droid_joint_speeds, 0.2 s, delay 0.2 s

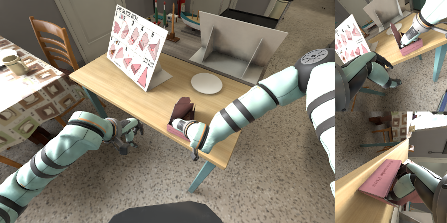R joints 93 45 -119 122 28 -77 92, 466 -116 26, 50 -36 -79, 58 81 0, 27, tips 13 13 104, 13 67 105, 5 38 54. L joints 34 34 -34 134 71 -109 83, 380 58 104, -12 -21 -97, -92 40 3, 22, tips 13 -15 105, 13 -63 105, 5 -37 62. Torso joints 238. Base. Head -6 45. Camera 142 -9 555, 60 -7 -79, -10 -99 1

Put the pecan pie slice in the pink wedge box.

[0.00, 0.00, 0.00, 0.00, 0.00, 0.00, 0.00, 0.63, 0.000, -0.007, 0.000, -0.001, 0.010, 0.000, 0.000, 0.000, 0.000, 0.00, 0.00, 0.00, 0.00, 0.00, 0.00, 0.00, 0.73, 0.000, 0.000, 0.000, 0.000, 0.000, 0.000, 0.000, 0.000, 0.000, 0.000, 0.000, 0.000, 0.00, 0.00, 0.00]
